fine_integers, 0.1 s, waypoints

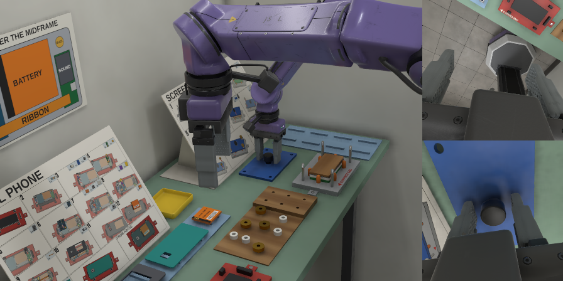R 535 -452 28, 1 0 -100, -95 32 0, 46. L 518 277 394, 0 0 -100, 0 -100 0, 94. Base. Camera 328 1031 803, 22 -88 -43, -97 -21 -7
53537,-45170,2778,-18334,25460,-45,4618,51781,27669,39431,-31413,-9,-15,9400,0,0,0

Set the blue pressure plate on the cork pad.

53558,-45178,2641,-18240,25578,-60,618,51771,27715,39425,-31414,-11,-21,9400,-1,1,0
